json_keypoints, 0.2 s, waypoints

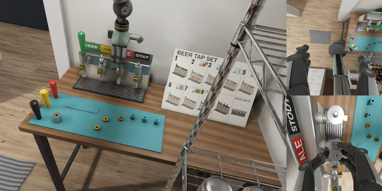R 651 -365 194, 0 0 -100, -100 -8 0, 30, tips 0 -22 145, 23 16 146, 0 26 147, -23 17 145. L 536 144 543, 0 0 -100, 0 -100 0, 126, tips 0 76 145, 23 -74 147, 0 -74 147, -23 -74 147. Base. Camera -111 -552 671, 75 5 -66, 17 -98 12
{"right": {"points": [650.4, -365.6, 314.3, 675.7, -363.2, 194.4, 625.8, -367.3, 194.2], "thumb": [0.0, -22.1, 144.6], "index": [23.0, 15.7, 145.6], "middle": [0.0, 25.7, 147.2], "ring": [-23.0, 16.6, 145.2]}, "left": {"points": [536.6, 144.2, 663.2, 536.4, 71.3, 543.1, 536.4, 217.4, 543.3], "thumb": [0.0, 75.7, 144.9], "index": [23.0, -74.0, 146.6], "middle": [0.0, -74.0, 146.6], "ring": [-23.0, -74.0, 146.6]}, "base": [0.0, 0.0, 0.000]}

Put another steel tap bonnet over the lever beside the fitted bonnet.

{"right": {"points": [650.9, -364.9, 302.8, 668.0, -364.0, 182.8, 633.7, -366.9, 182.8], "thumb": [0.0, -17.1, 143.2], "index": [23.0, 15.9, 145.7], "middle": [0.0, 15.3, 144.5], "ring": [-23.0, 16.7, 145.1]}, "left": {"points": [537.1, 144.6, 662.9, 537.0, 71.7, 542.8, 536.9, 217.8, 542.9]}, "base": [-0.4, 0.1, 0.000]}
